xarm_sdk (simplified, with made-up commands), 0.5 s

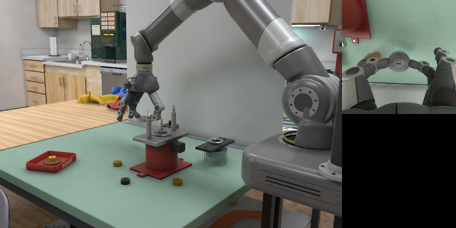R 685 -52 115, 1 1 -100, 100 7 1, 46, tips 0 -36 159, 30 98 176, 0 34 161, -30 96 176. Camera -218 831 415, 64 -74 -22, -75 -66 1
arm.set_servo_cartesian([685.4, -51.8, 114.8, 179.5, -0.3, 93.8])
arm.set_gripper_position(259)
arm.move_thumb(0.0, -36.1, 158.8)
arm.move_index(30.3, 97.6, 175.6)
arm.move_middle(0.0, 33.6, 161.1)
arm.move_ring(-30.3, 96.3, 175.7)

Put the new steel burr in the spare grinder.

arm.set_servo_cartesian([587.8, 1.8, 215.6, 179.9, -0.1, 92.9])
arm.set_gripper_position(176)
arm.move_thumb(0.0, -17.2, 152.1)
arm.move_index(30.3, 94.8, 176.7)
arm.move_middle(0.0, 3.7, 148.0)
arm.move_ring(-30.3, 94.0, 176.5)
